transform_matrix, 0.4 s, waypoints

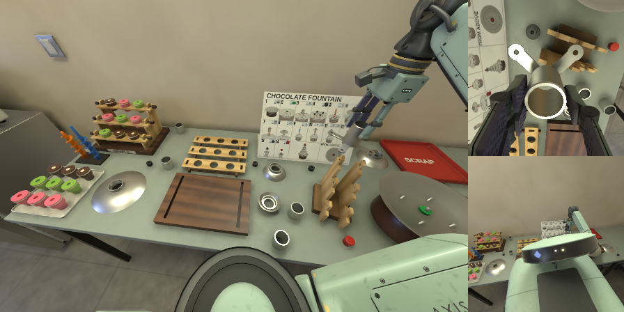R 644 -300 296, 1 3 -100, -100 -5 -1, 43. Base. Camera 236 10 550, 70 9 -71, 12 -99 0
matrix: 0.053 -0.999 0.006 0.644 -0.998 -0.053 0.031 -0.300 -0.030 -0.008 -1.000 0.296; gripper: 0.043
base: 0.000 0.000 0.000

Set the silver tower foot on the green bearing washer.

matrix: 0.027 -1.000 0.001 0.591 -0.999 -0.027 0.017 -0.433 -0.017 -0.002 -1.000 0.280; gripper: 0.035
